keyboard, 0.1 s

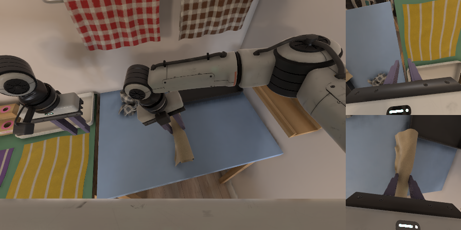R 13 483 272, 34 94 8, 91 -35 20, 34. L -316 462 251, -2 100 8, -98 0 -22, 30. Base. Head 0 56. Camera 573, 0 83 56, 100 0 0

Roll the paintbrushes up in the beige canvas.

R> d3 r3 w1 l1 x3
